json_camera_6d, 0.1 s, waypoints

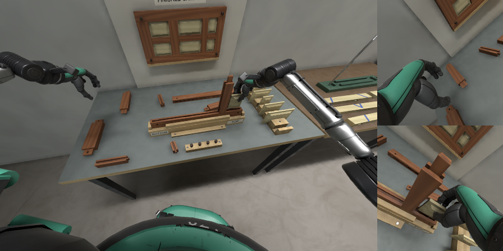R 239 -132 599, -2 59 80, -18 -79 58, 11, tips 18 36 124, 23 64 124, 5 62 123, -10 40 66, -22 39 60. L -417 -152 548, 2 47 88, 1 88 -47, 56, tips 15 -11 125, 23 -82 125, 6 -82 125, -10 -40 66, -21 -39 60. Base. Head 10 46. Camera 1319, -2 -63 -78
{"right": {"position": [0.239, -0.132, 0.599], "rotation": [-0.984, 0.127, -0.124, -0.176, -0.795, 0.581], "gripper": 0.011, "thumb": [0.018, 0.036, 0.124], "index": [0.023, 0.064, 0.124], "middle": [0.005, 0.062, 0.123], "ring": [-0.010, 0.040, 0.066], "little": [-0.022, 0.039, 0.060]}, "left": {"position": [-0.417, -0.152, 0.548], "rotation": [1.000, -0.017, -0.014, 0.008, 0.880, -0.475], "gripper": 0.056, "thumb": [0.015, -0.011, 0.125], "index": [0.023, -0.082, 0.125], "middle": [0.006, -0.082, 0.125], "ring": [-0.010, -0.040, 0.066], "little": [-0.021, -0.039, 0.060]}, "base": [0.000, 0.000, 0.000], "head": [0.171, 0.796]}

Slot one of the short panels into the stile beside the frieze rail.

{"right": {"position": [0.236, -0.131, 0.601], "rotation": [-0.983, 0.138, -0.124, -0.185, -0.783, 0.595], "gripper": 0.000, "thumb": [0.019, 0.061, 0.114], "index": [0.022, 0.053, 0.120], "middle": [0.005, 0.051, 0.118], "ring": [-0.010, 0.040, 0.066], "little": [-0.021, 0.039, 0.060]}, "left": {"position": [-0.417, -0.152, 0.548], "rotation": [1.000, -0.010, -0.007, 0.006, 0.883, -0.469], "gripper": 0.056, "thumb": [0.015, -0.012, 0.125], "index": [0.023, -0.082, 0.125], "middle": [0.006, -0.082, 0.125], "ring": [-0.010, -0.040, 0.066], "little": [-0.021, -0.040, 0.059]}, "base": [0.000, 0.000, 0.000], "head": [0.171, 0.796]}
